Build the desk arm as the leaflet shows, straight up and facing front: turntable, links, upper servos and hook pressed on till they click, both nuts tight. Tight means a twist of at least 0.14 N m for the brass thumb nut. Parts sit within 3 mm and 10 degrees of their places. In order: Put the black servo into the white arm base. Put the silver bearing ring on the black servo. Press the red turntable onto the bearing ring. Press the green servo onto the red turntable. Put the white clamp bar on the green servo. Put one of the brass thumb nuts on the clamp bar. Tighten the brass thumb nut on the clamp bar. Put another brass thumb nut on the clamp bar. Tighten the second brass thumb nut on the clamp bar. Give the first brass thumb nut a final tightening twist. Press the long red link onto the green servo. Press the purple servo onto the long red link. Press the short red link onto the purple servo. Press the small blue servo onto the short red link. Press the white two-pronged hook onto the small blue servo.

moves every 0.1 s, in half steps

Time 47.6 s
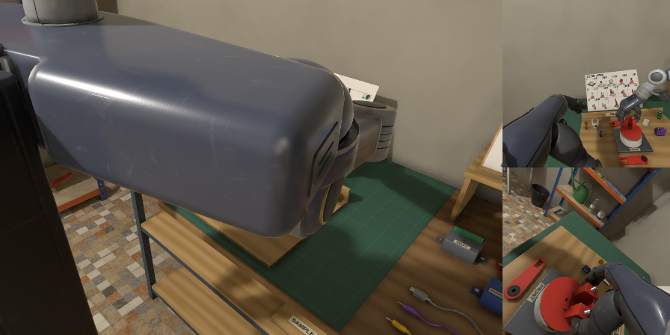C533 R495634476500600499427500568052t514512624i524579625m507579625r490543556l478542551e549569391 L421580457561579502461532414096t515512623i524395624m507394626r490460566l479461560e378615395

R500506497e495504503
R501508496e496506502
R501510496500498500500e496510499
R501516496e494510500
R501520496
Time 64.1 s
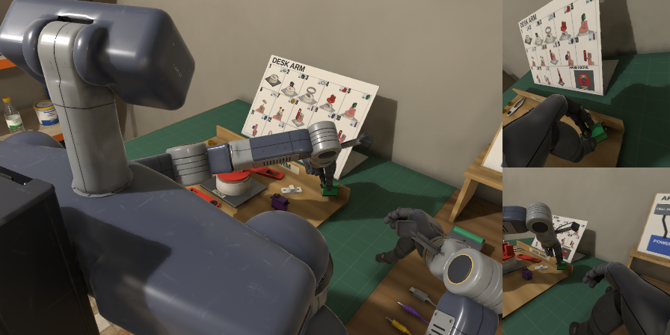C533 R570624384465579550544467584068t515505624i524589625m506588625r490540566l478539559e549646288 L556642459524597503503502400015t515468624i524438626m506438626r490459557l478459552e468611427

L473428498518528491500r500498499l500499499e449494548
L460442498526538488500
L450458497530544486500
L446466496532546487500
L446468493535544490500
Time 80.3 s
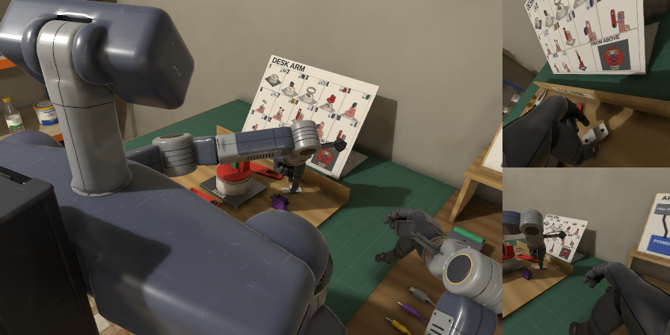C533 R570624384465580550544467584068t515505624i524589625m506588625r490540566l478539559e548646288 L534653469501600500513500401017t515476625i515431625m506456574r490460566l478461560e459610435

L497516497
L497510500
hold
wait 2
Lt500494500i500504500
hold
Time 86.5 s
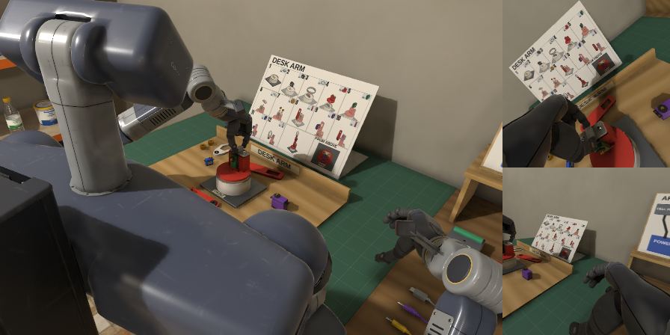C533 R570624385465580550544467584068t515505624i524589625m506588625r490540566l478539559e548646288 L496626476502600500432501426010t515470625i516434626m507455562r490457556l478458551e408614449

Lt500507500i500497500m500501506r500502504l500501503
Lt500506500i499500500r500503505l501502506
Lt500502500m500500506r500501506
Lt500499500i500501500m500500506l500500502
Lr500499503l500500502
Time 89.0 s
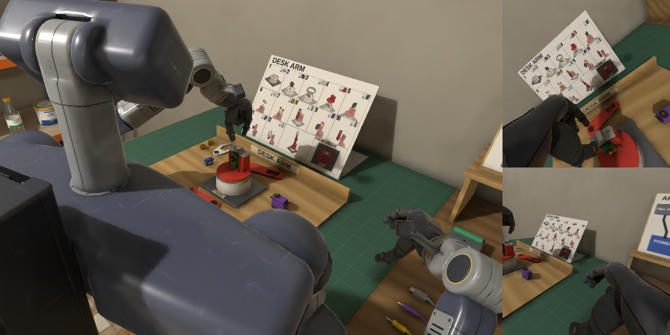C533 R570624385465580550544467584068t515505624i524589625m506588625r490540566l478539559e548646288 L495617476502600500433502426016t515475625i515432626m507457574r490460566l479461559e410607450

L480514538500490500500
L471522562498484499500
L464528580498480499500
L459532589500478500500
L460532587502478501500e493502499
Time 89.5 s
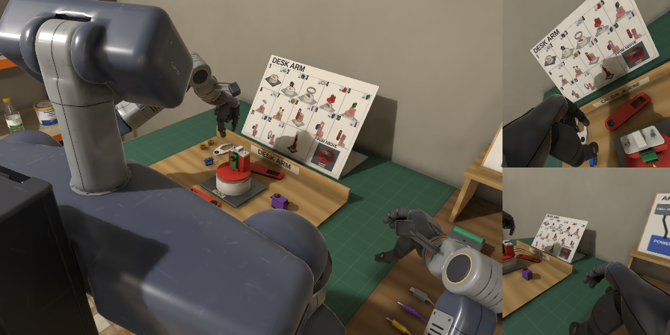C533 R570624385465580550544467584068t515505624i524589625m506588625r490540566l478539559e548646288 L486625497502600499447500415017t515476625i515431626m507457574r490460566l479461559e407610449

L462530585502478501500e497498500
L462528588502478501500e504496501
L462530588500478500500
L462530588501478498500
L462532585503478500500
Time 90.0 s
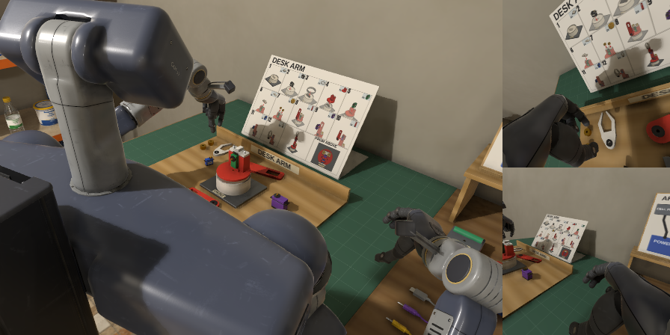C533 R570624385465580550544467584068t515505624i524589625m506588625r490540566l478539559e548646288 L476634521501600499466500406017t515476625i515431626m507457574r490460566l479461559e409609450

L463536581502478501500
L473540563502482501500
L481540544503488500500
L491536523
L498530506
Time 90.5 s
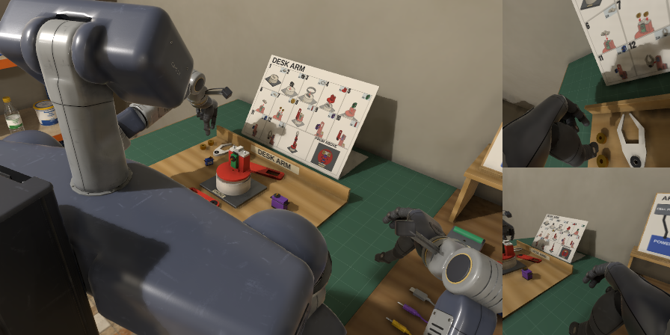C533 R570624385465580550544467584068t515505624i524589625m506588625r490540566l478539559e548646288 L470645535501600499477500403017t515476625i515431626m507457574r490460566l479461559e415610450

L498516499
L498502499500500500500
hold
L500498497
hold
hold
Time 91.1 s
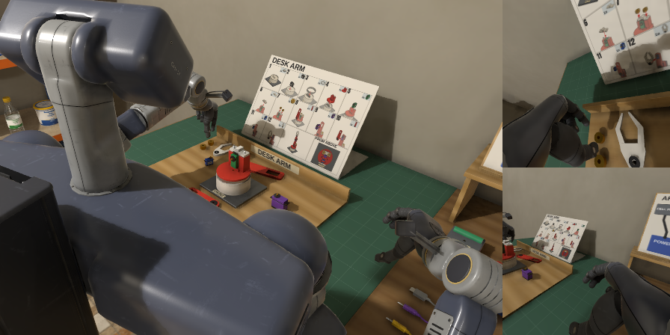C533 R570624385465580550544467584068t515505624i524589625m506588625r490540566l478539559e548646288 L470646535501600499477500403017t515476625i515431626m507457574r490460566l479461559e415611450

L498510496
L498520496502498501500
L498526499
L498526499e498506499
L498526499
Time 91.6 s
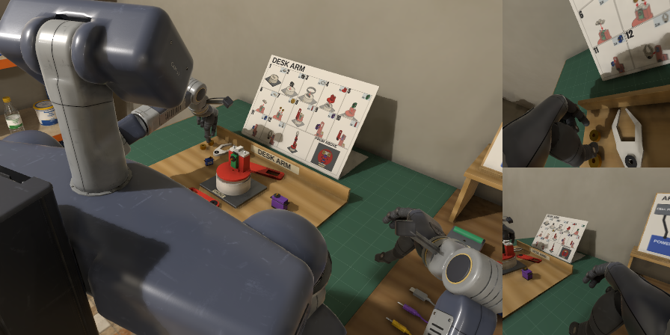C533 R570624385465580550544467584068t515505624i524589625m506588625r490540566l478539559e548646288 L470651535500600500478500403017t515476625i515431626m507457574r490460566l479461559e414613449

L497522497
L500516497
L498508499
L498504499
hold
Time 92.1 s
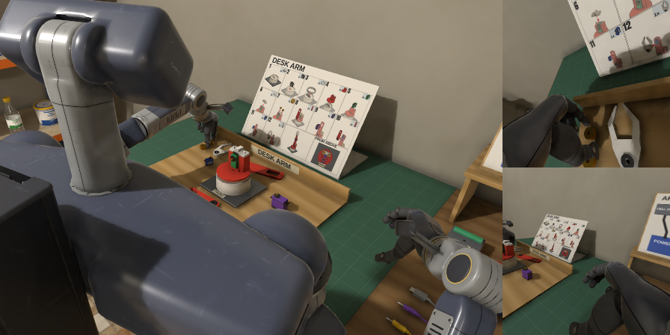C533 R570624385465580550544467584068t515505624i524589625m506588625r490540566l478539559e548646288 L470655535500600500478500403017t515476625i515431626m507457574r490460566l479461559e414615449

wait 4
L500498497
hold
hold
hold
Lt500494500i500506500
hold
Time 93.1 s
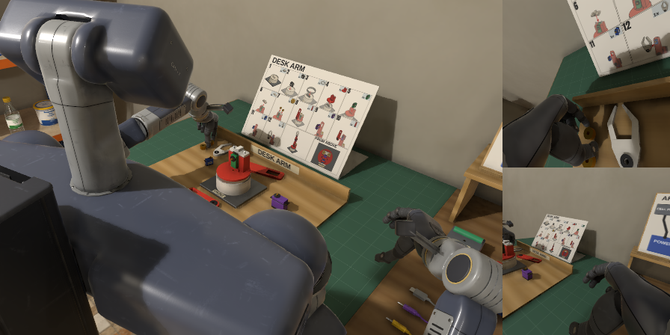C533 R570624385465580550544467584068t515505624i524589625m506588625r490540566l478539559e548646288 L470655535500600500478500403013t515473625i515434626m507457574r490460566l479461559e414615449

Lt500494500i500506500
Lt500495500i500506500
Lt500495500i500506500
Lt500497499i500504499
Lt501493497i502508497m500500498r500499498l500499499
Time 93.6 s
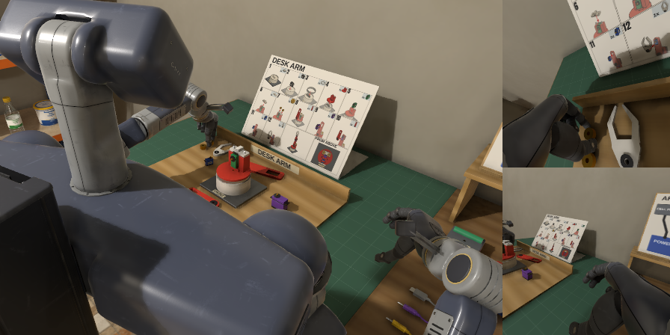C533 R570624385465580550544467584068t515505624i524589625m506588625r490540566l478539559e548646288 L470655535500600500478500403008t515470625i515438626m507457574r490460566l479461559e414615449

Lt501488496i502512496m500500497r500500497l501500497
Li502511496m500500497r500500497l501500497
Lt501487496i501511496m500500497r500500497l501500497
Lm500500497r500500497l500500497
Lt502488497m500500497r500500497
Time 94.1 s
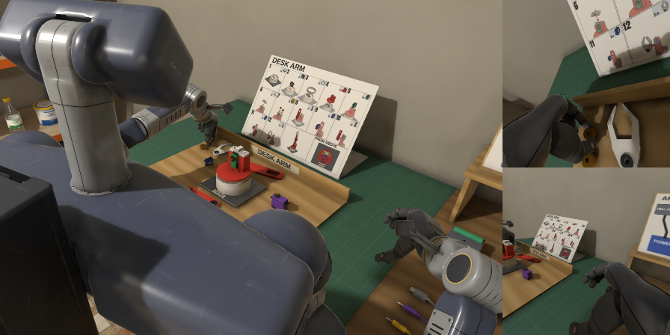C533 R570624385465580550544467584068t515505624i524589625m506588625r490540566l478539559e548646288 L470656535500600500478500403006t514468624i515439625m507456570r490460561l479461555e414615449

Lm500500497r500500497l500500498
L498494499
L498488499m500500497r500499497l500499498
L498482499
L500478497m500500497
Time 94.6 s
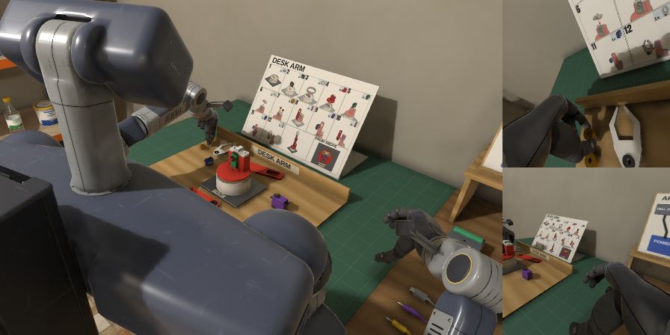C533 R570624385465580550544467584068t515505624i524589625m506588625r490540566l478539559e548646288 L470653535500600500478500403006t514469624i515439625m507456566r490459557l479460552e414614449

L502458491m500500497r499499499l500499499
L506428481
L512416461500498500500
L522428437500496500500t503488497m500499499r500498499l500499499
L529442422500494500500e486486501
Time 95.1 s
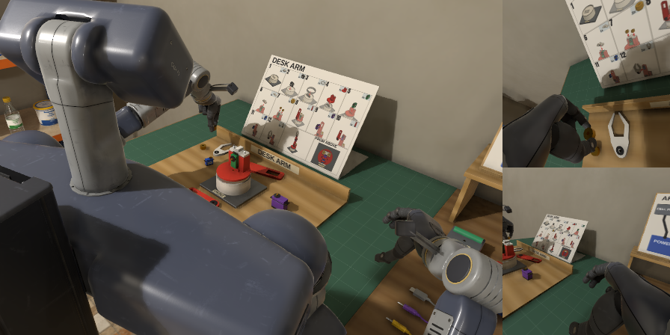C533 R570624384465580550544467584068t515505624i524589625m506588625r490540566l478539559e548646288 L475635524500600501480501402007t515469624i515439625m507455563r490457556l478459551e412609450

L531450417499494502500e493484502
L533454412499496502500e499486502
L533454412497496500500
L533454412497496500500
L535454412499496502500
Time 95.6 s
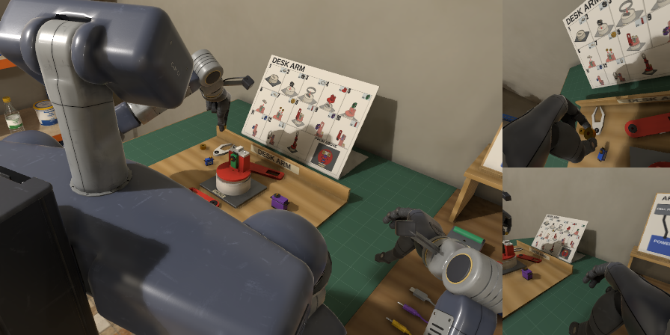C533 R570624385465580550544467584068t515505624i524589625m506588625r490540566l478539559e548646288 L484622500500600500484500401007t516469624i515439625m507455562r490457556l478458550e412605450

L535454412499494502500
L534458411e530474502
L529476420497496500500
L523504438
L514524462
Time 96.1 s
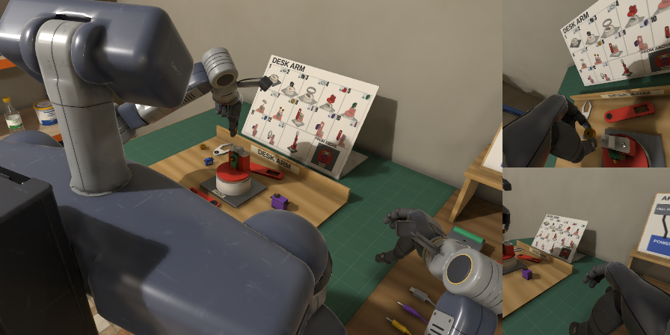C533 R570624384465580550544467584068t515505624i524589625m506588625r490540566l478539559e548646288 L492617480499600500488500401007t516469624i515439625m507455562r490457556l478458550e419602451

L504530483500500500500
L498522496
L497510500t501488497
hold
hold
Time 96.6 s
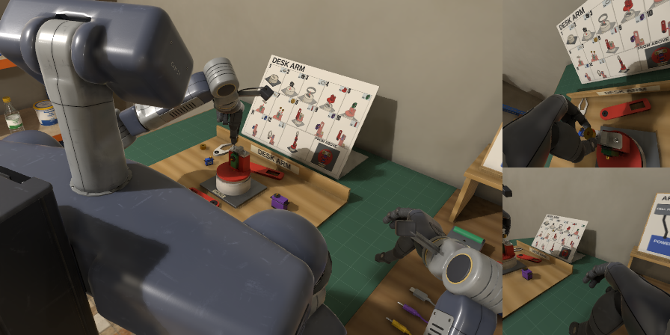C533 R570624385465580550544467584068t515505624i524589625m506588625r490540566l478539559e548646288 L493621479499600500488500401007t515469625i515439625m507455562r490457556l478458550e419605450

hold
L498502499499500502500
L496506499
L496508499497500503500
L497510500
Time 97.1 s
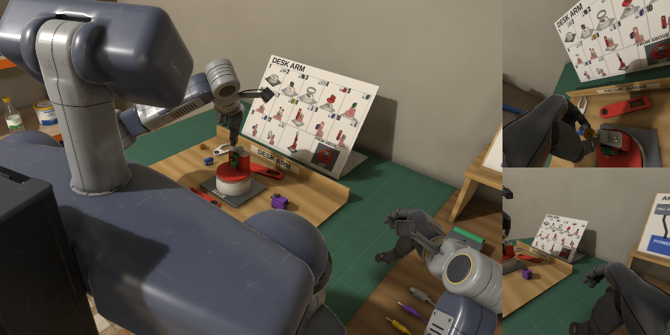C533 R570624385465580550544467584068t515505624i524589625m506588625r490540566l478539559e548646288 L492623479497600498488498401007t515469625i515439625m507455562r490457556l478458550e419605450

L498510499499500502500
L497508500
L496506499
L497506497
L498504499
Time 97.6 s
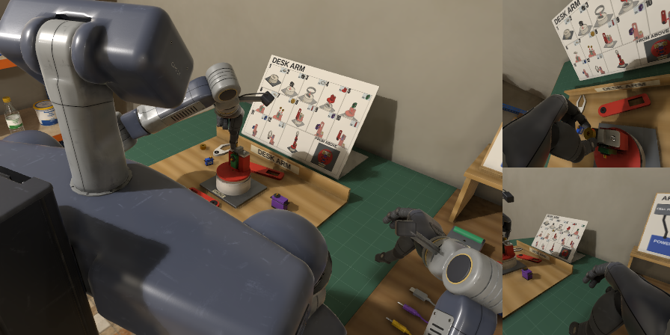C533 R570624385465580550544467584068t515505624i524589625m506588625r490540566l478539559e548646288 L492625479497600498488498401007t515469625i515439625m507455562r490457556l478458550e419607450

hold
hold
L497498497501500498500t501490497i502509497
L495498496504508495500t500496499i500504499
L497498497501546496500t500501500i500499500e456512499
L497500500498584499500
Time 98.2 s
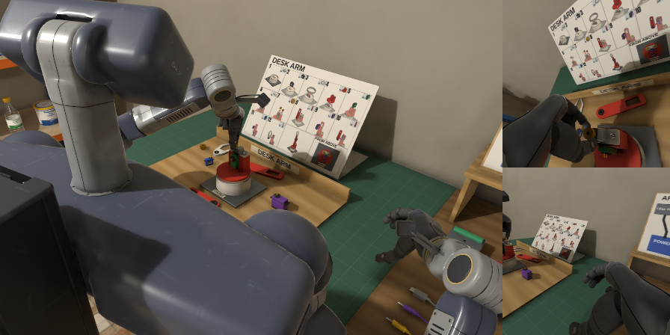C533 R570624384465580550544467584068t515505624i524589625m506588625r490540566l478539559e548646288 L492625479499600499473499404008t515469625i515437626m507455562r490457556l478458550e415608450

L496500499498602499500
L497498497500608497500
L498498499500608497500i500502500e477518493
L497498500498600499500t500503500i500498500
L497498500500562497500
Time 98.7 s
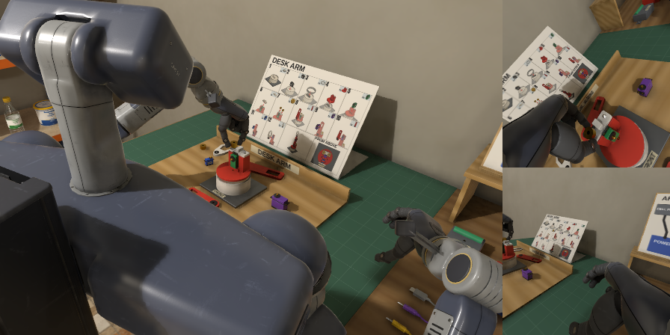C533 R570624385465580550544467584068t515505624i524589625m506588625r490540566l478539559e548646288 L492625479498600500405498469010t515471625i515436626m507455562r490457556l478458550e406613449

L500498497500514497500t500503500i500498499
L500500497500458500500m500501502r500501502l500501501
L497500497500414500500t500499500i500501500m500501506r500502504l500501503e492492501
L497498497500396500500i500500501m499500507r500503505l501502506
L498498499502392501500t500496500i500502501m499500510r500502508l501502508
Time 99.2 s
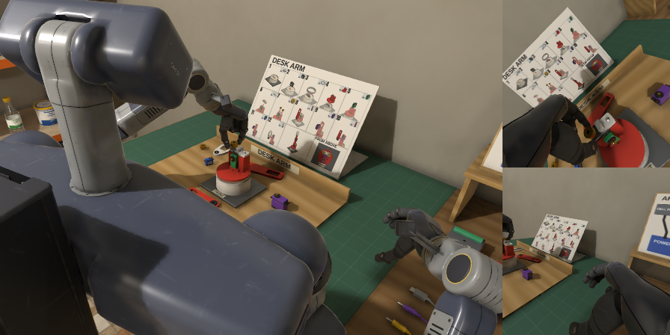C533 R569624384465580550544467584068t515505624i524589625m506588625r490540566l478539559e548646288 L492625479499600499428499431012t515473625i515434625m507456567r490459559l478460554e406612449

L500498500503394500500t500495499i500503499m499500507e552466510
L500498500503410500500t500490497i501509497m500500502r500500502l501500502
L500498500502484501500t500497499i500504499m500500501r500500501l500500501
L498498499499562502500t501493498i501508498m500500499r500500499l500500499
L496498499497600500500t502488497i502514497m500500497r500500497l500500497e441524492
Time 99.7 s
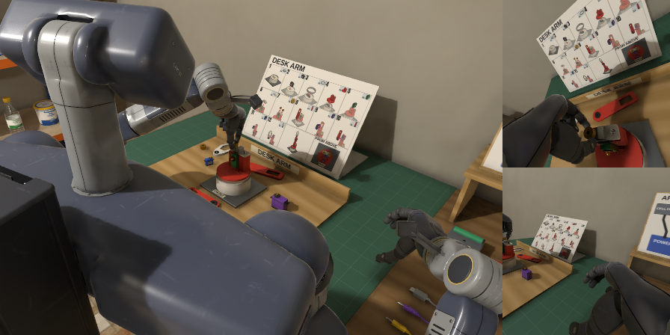C533 R570624384465579550544467584068t515505624i524589625m506588625r490540566l478539559e548646288 L492625479498600500456499410007t515469624i515437625m506456573r490460565l478461559e411609450

L496500499498608499500t502484495i503517495l501499497
L498498499498608499500t501484495m500500497r500500497l501499497
L498498499498600499500t500489497i502511496m500500498
L498498499500562497500t500496499i500504499m500500501r500500501l500501500
L498498499500514497500t500501500i499499500l500501502
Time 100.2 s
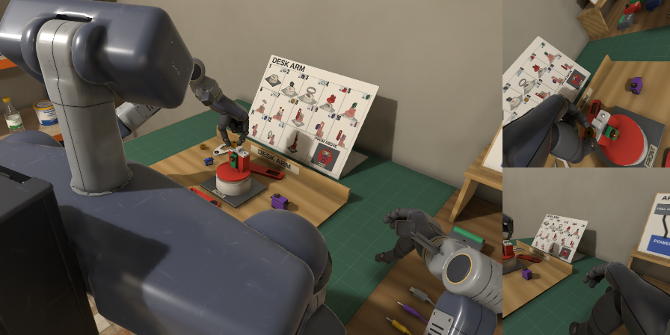C533 R570624385465580550544467584068t515505624i524589625m506588625r490540566l478539559e548646288 L492625480499600500403499477006t516469624i516438625m506456570r490460561l479460555e406613449

L497498497500458500500t500502500i499498500e487494500
L497500497502414501500t500499500i500500499l500500501
L498500499502396501500t500501500i500499500
L500498497501392498500t499500500i500501500m500500503r500500503l500500502
L501498498501392498500t500493498i501507498m500500502r500500502e552466510
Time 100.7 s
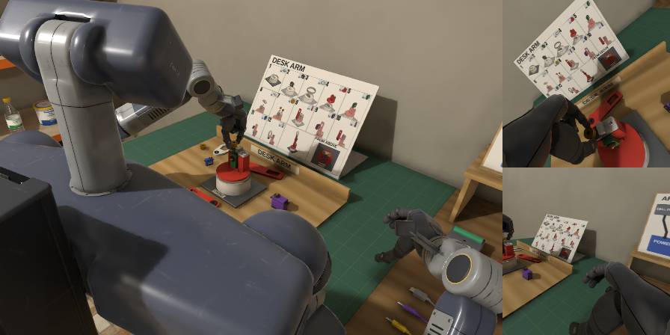C533 R570624384465580550544467584068t515505624i524589625m506588625r490540566l478539559e548646288 L492625479499600500444499417010t515471624i515436625m506456572r490460563l479461558e408610449

L501498498502410501500t501486496i502513496m500500498r500499499l500499499
L498498499502484501500t502483495i503516495r500500497l501499497
L497498497500564500500m500500497r500500497
L493498499497600500500m500500497r500500497l501499498e444526492
L496498499498608499500t502486495i501514495m500500497r500500497l500500498
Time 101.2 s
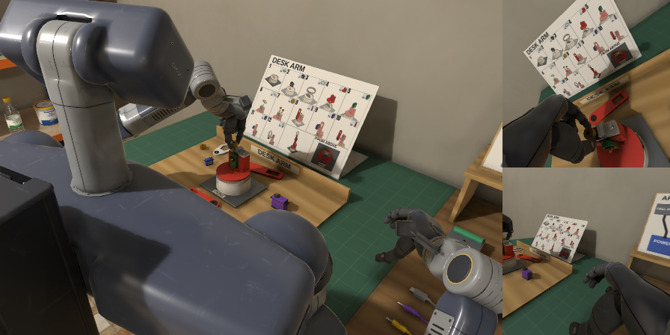C533 R570624385465580550544467584068t515505624i524589625m506588625r490540566l478539559e548646288 L492625479498600500439499421005t515468624i517439625m506456569r490460561l479460556e407610449

L498498499498608499500t501488496i501512496m500500497l500500498
L500498500498600499500t501492498i501508498r500500498l500500499
L500498500500562497500t500497499i501503499m500500501r500500501
L498498499500514497500t500501500i501499500l500500501e499494502
L497498497500458500500t499502500i501498500
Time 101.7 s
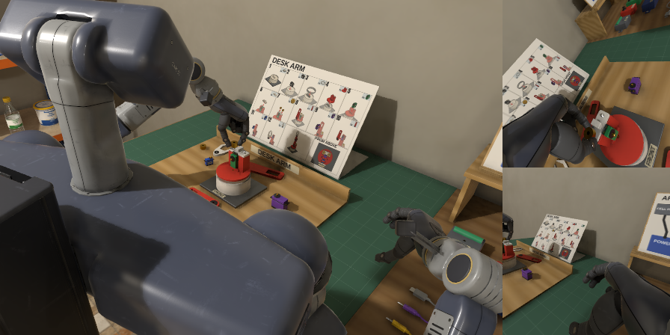C533 R570624385465580550544467584068t515505624i524589625m506588625r490540566l478539559e548646288 L492625479499600500403499476007t516469624i516438625m507456568r490460560l479460554e406612449

L497498497500414500500t499500500i501500500
L498500499500396500500t499500500i500500499
L498500499500392500500t499500500i498499500m500500506r500500506l500501505
L500498497503394500500t500494499i499505499m500500505r500500505l501501504e552466510
L501496498503410500500t501487497i501512497m500500501r500499501l501500501
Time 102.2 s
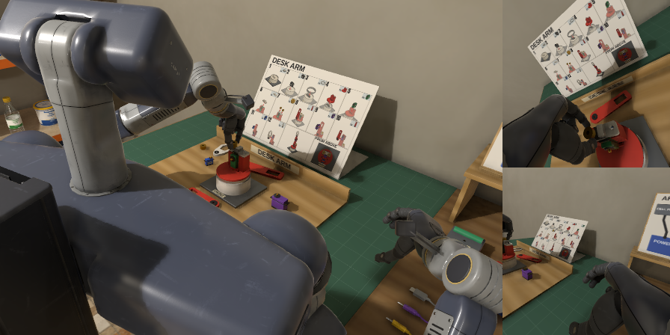C533 R570624385465580550544467584068t515505624i524589625m506588625r490540566l478539559e548646288 L492625479499600500461499408008t515469624i516436625m507456572r490460565l479461558e410607450

L498498499500484500500t501484495i502516495m500500497r500500497l501500497
L498500499499562502500t502485495i502514495
L494500500499600502500t502484495i502514495m500500497r500500497l500500498e444524492
L496498499498608499500t502485495m500500497r500500497l500500498
L497498500498608499500m500500497l500499498
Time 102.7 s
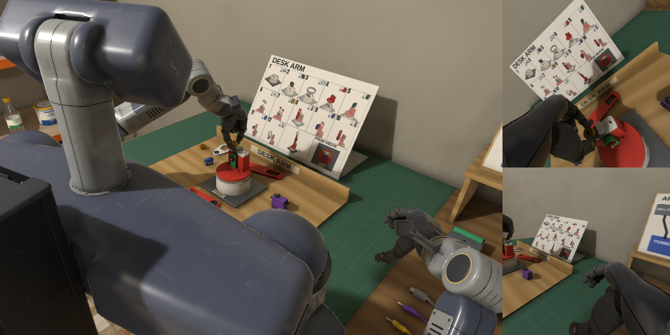C533 R569624385465580550544467584068t515505624i524589625m506588625r490540566l478539559e548646288 L492625479498600500424498435005t516467624i515438625m507456568r491460561l479461555e405610449

L498498499498600499500t500489497i501510497
L498498499500562497500t499496499i500504499m500500501r500500501l500500501
L498498499500514497500t499501500i500499500m500500502
L498498499500458500500t499502500i500498500e487494500
L498500499500416500500t499500500i500501500
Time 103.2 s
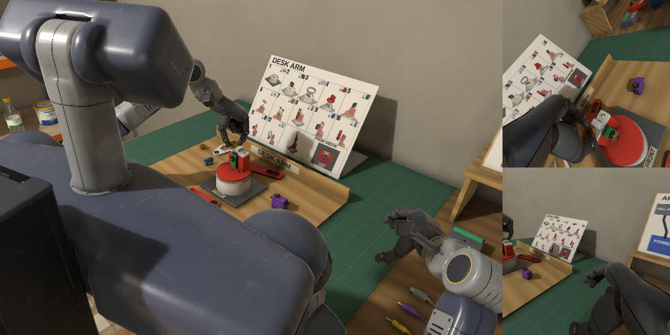C533 R570624385465580550544467584068t515505624i524589625m506588625r490540566l478539559e548646288 L492625479499600500407499464008t516469624i515436625m507456568r491460561l479461555e405612449

L498498499500400500500i500501500
R498498499 L498498499500396500500i500501500m499500506r499500505l500500505
L500500497503396500500t501492498i501506498m499500504r499499504l500500503e552464510
L500498497503404500500t501486496i502513496m499500500r499499500l500499500
L498498499500474500500t502484495i502515495m500500497r500500497
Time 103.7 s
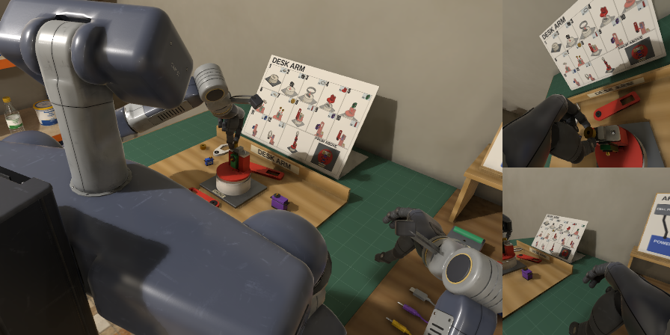C533 R570624385465580550544467584068t515505624i524589625m506588625r490540566l478539559e548646288 L492625479500600500476500403006t514468624i516438625m506456572r490459564l478460558e413605450

L498498499499558502500t503484495m500500497r500500497l501499498e461514496
L496500499499598502500m500500497r500500497l501499498
L496498499498608499500m500500497l501499498
L498498499498608499500t500485495m500500497r500499497l500500498e477522493
L500498500500602497500
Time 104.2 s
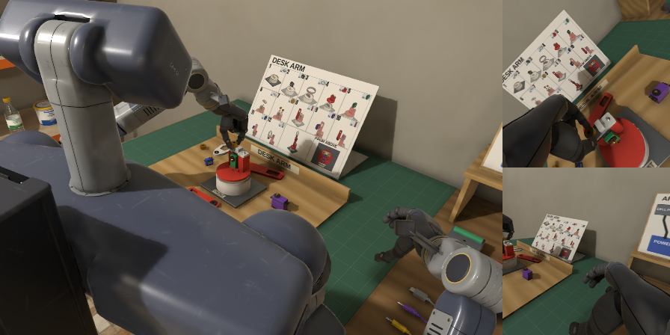C533 R569624385465580550544467584068t515505624i524589625m506588625r490540566l478539559e548646288 L492625479498600500413498450005t516467624i515438625m506456567r490459559l479459554e404611449

L500496497500566497500i502513496m500500497r500499497l500500498
L500498497500524497500
Lt500487496m500499497r500499498l500499498
Li502513496
Lt500490497i502510497
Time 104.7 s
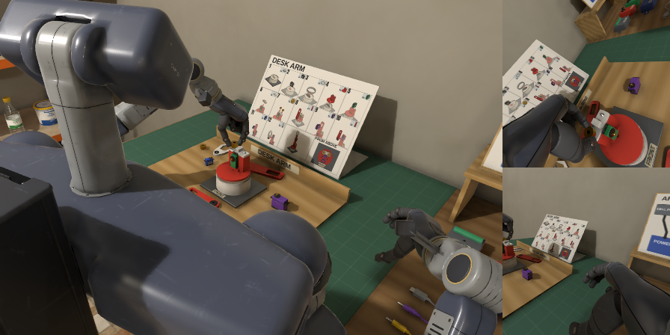C533 R570624384465580550544467584068t515505624i524589625m506588625r490540566l478539559e549646288 L492625479500600500403500478006t516467624i515438625m506455563r490458556l478458551e405612449

Lt500496499i501504499m500500501
L498498499500496500500t500501500i500499500m500501501r500501501l500501501
L498498499499460502500t500502500i500498500
L497500497499418502500t500499500i499500500
L497498497502400501500t500499500i499500500e502476504
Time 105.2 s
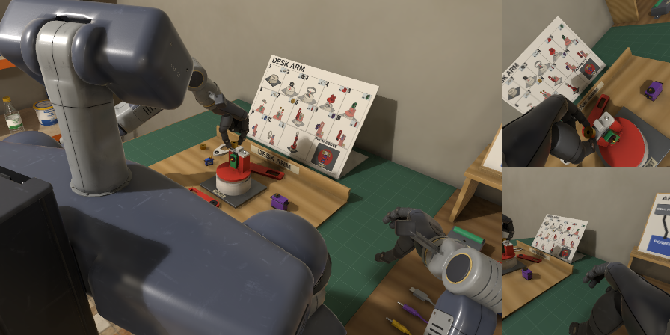C533 R570624385465580550544467584068t515505624i524589625m506588625r490540566l478539559e548646288 L492626479499600499420498440009t515469624i515435625m506456564r490459557l478459552e404611449

L498498499503396500500t500499500i500499500m500501509r500501507l501502507
L501498498501396498500t500493498i501507498r500501508l501502506
L501500498500402500500t501487496i502512496m500500504r500500503l501500502e563464509
L500498500502466501500t501484495i502515496m500500497r500499497l501499498
L498498499502550501500t503484495m500500497r500500497
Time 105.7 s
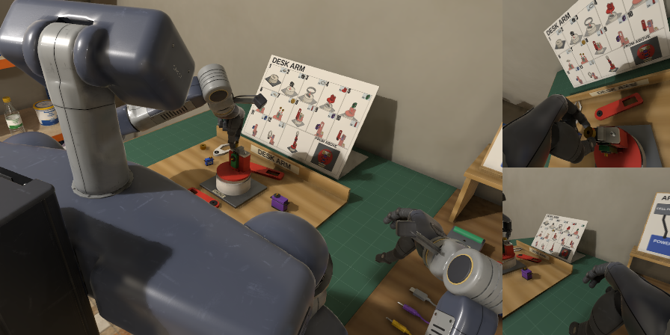C533 R570624384465579550544467584068t515505624i524589625m506588625r490540566l478539559e549646288 L492625479499600500468500405005t514467624i515438625m506457569r490459561l479460556e412604451

L496500499497594500500i502513496m500500497r500500497l500499498
L494500500498604499500m500500497r500500497l500500498e455526491
L497500500498604499500t501487496m500500497l500500498
L498498499498604499500t500488496i502511496l500500498
L500498497500574497500t500495499i501505499m500499500l500499500
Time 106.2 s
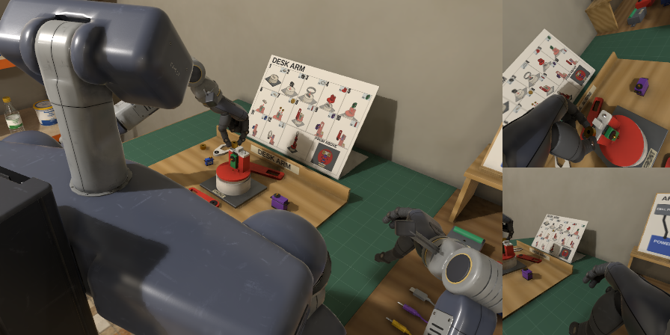C533 R570624385465580550544467584068t515505624i524589625m506588625r490540566l478539559e548646288 L492625479499600499404499471005t516467624i515437625m507457565r490460558l478460553e404610449

L500498497501530498500t499500500i500499500m500500502r500500501l500500501
L498498499500476500500t500501500i500498500
L498500499500428500500t500499500i500501500
L498500499502404501500t500500499i499500500e495476503
L498498499502398501500i500501500
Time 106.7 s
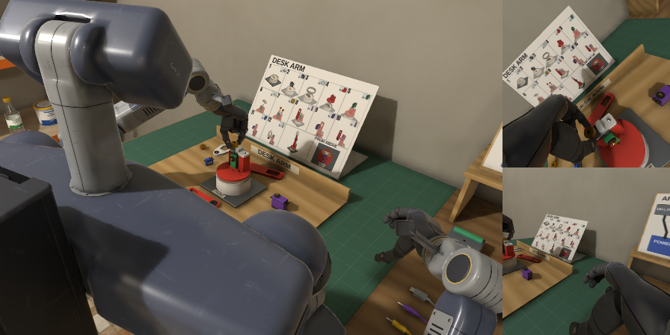C533 R569624384465580550544467584068t515505624i524589625m506588625r490540566l478539559e548646288 L492625479499600499429498430008t515469624i515435625m507457567r490460559l478460554e403609449

L500498497503396500500t500494499i501504499m500499507r500500506l501501505
L501498498503396500500t501488497i502510497m500499504r500500504l501501503
Lt501483495i502515495m500499499r499499500l500500499
L497498500500528500500t503484495m500500497r500500497l500500498e483500499
L494500500499586502500m500500497r500500497l501499498
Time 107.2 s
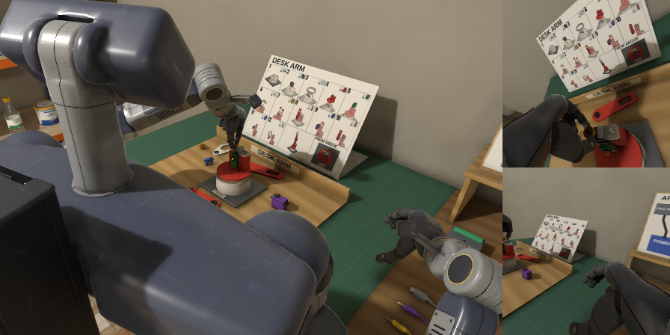C533 R570624384465579550544467584068t515505624i524589625m506588625r490540566l478539559e548646288 L492625479499600499456499410005t516466624i515437624m507456569r490459561l479460555e410604450

L496498499500602500500m500500497r500499497l501499498
L497498500498604499500t501485495r500499497
L498498499498606499500m500500497l500500498e493518496
L498498499500586497500t500492498i501508498m500500499l500500499
L498498499500544497500t500499500i500501500m500500501r500500501l500500501
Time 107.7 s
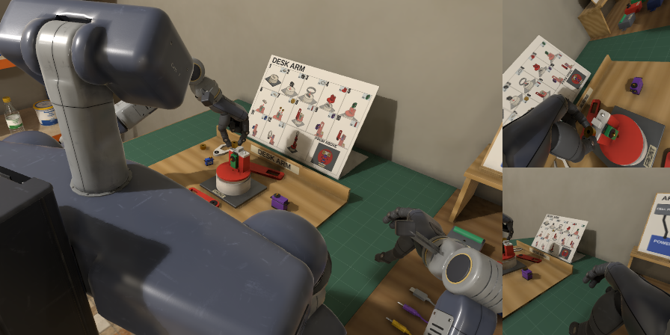C533 R570624385465580550544467584068t515505624i524589625m506588625r490540566l478539559e548646288 L492625479499600499403499477005t517467624i515437625m507456565r490459558l479459553e404610449

L498498499501492498500t500501500i500499500m500500502
L498498499502440501500t500501500i500499500
L500498497502410501500t500499500e493480502
L500498497502400501500i500501500
L498500499501396498500t499496499m499500507r500501507l500502506
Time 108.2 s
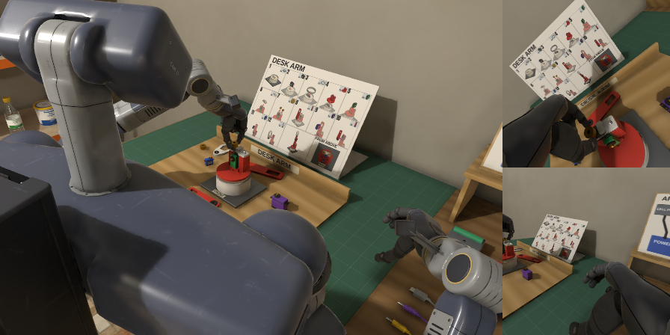C533 R569624384465580550544467584068t515505624i524589625m506588625r490540566l478539559e548646288 L492625479499600499439499421008t516469624i515435625m507456567r491459559l479459554e404607449

L500500500503394500500t500490497i501508498m499500505r500501505l500501504e555464510
L500498500502422501500t501484495i502514496m500499500r499500500l501500500
L500498500502502501500t502484495i502514496m500500497
L497498497499572502500m500500497
L494500498498600499500i502514496m500500497r500500497l500500498e447526492
